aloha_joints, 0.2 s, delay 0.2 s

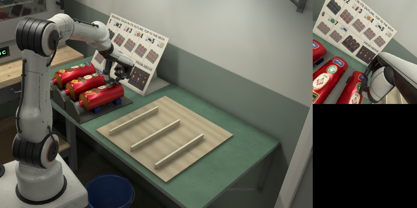R joints -36 6 109 -38 46 36, 546 307 104, -8 -1 -100, 99 8 -8, 0, tips 25 51 154, 26 82 156, 9 62 94, -14 60 84, -31 58 76. Torso joints 467. Base. Camera -223 -925 949, 53 64 -55, 80 -60 7
[-0.632, 0.108, 1.901, -0.660, 0.800, 0.628, 0.00, 0.025, 0.051, 0.154, 0.026, 0.082, 0.156, 0.009, 0.062, 0.094, -0.014, 0.060, 0.084, -0.031, 0.058, 0.076, 0.467, 0.000, 0.000, 0.000]

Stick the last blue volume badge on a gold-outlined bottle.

[-0.629, 0.113, 1.905, -0.648, 0.788, 0.629, 0.03, 0.025, 0.048, 0.154, 0.026, 0.085, 0.156, 0.009, 0.063, 0.094, -0.014, 0.060, 0.083, -0.030, 0.058, 0.076, 0.467, 0.000, 0.000, 0.000]
